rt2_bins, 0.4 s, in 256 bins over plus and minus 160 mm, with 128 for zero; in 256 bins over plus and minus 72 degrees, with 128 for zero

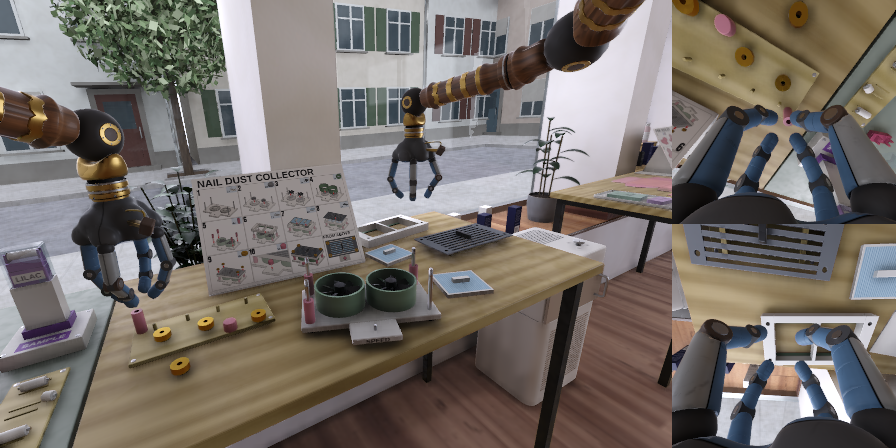R 779 -515 134, 0 0 -100, 68 73 0, 64, tips 0 -46 179, 36 0 179, 0 38 180, -36 0 179. L 662 285 95, -1 0 -100, -94 35 1, 32, tips 0 26 179, 26 0 179, 0 -26 179, -26 0 179. Base. Camera 8 219 378, 83 -47 -31, -51 -86 -6

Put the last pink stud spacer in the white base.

0 128 128 128 128 128 128 210 128 138 128 124 128 128 128 123 128 131 128 128 130 135 127 128 128 128 213 128 128 128 128 128 128 128 128 128 128 128 128 128 128 128
